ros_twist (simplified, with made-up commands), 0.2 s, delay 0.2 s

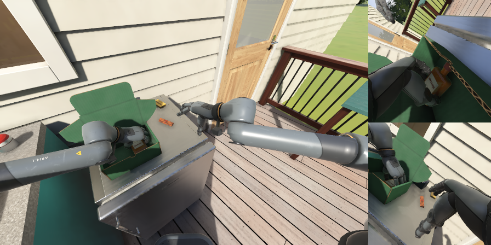R 521 -34 157, 20 32 -93, 67 65 37, 96, tips 17 -13 122, 29 106 123, 6 107 125, -18 107 121. L 509 212 34, 29 18 -94, -53 85 0, 59, tips 17 -6 124, 27 -82 125, 6 -81 125, -15 -75 120. Base. Head -1 45. Camera 132 -1 542, 71 -1 -70, -2 -100 0

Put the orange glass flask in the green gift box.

right_twist: {linear: {x: 0.000, y: 0.000, z: 0.000}, angular: {x: 0.00, y: 0.00, z: 0.00}}
right_gripper: {position: 0.096}
right_thumb: {thumb_x: 0.000, thumb_y: 0.000, thumb_z: 0.000}
right_index: {index_x: 0.000, index_y: 0.000, index_z: 0.000}
right_middle: {middle_x: 0.000, middle_y: 0.000, middle_z: 0.000}
right_ring: {ring_x: 0.000, ring_y: 0.000, ring_z: 0.000}
left_twist: {linear: {x: 0.001, y: -0.002, z: -0.010}, angular: {x: 0.00, y: 0.00, z: 0.00}}
left_gripper: {position: 0.044}
left_thumb: {thumb_x: 0.003, thumb_y: -0.006, thumb_z: 0.004}
left_index: {index_x: 0.000, index_y: 0.000, index_z: 0.000}
left_middle: {middle_x: 0.000, middle_y: 0.000, middle_z: 0.000}
left_ring: {ring_x: -0.004, ring_y: 0.000, ring_z: 0.005}
cmd_vel: {linear: {x: 0.000, y: 0.000}, angular: {z: 0.00}}
head: {pan: 0.00, tilt: 0.00}
